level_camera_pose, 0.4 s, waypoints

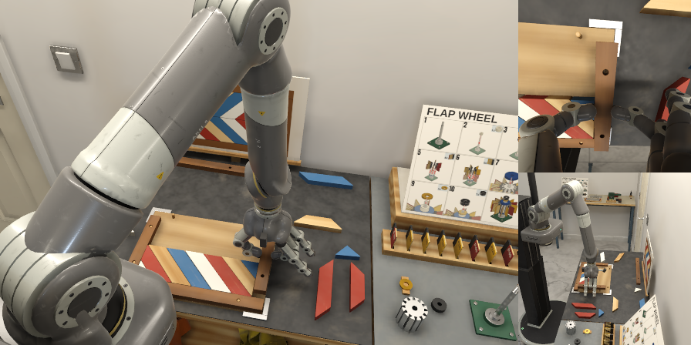R 43 886 633, 3 100 0, 99 -3 -17, 22, tips 0 -25 158, 30 108 170, 0 20 160, -30 107 171. Base. Camera 1794, 2 69 73, 100 -3 0
R511721408503600500599497483022t500500500i500500500m500500500r500500500 B500500500

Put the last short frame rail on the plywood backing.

R511722408503600499599497483007t500502499m500497499r500505496
